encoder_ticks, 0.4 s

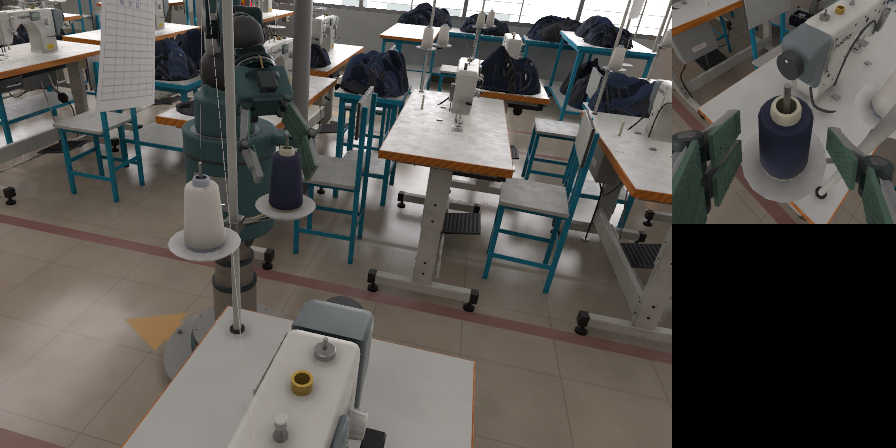R joints -32 1 142 11 41 -15, 587 390 1102, 57 51 -64, 66 -75 0, 93. Torso joints 187. Camera 1426 686 1462, -86 -19 -47, -25 97 7
1687,2062,3662,2177,2514,1877,93,187

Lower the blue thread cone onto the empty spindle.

1703,1936,3569,2196,2515,1853,93,187
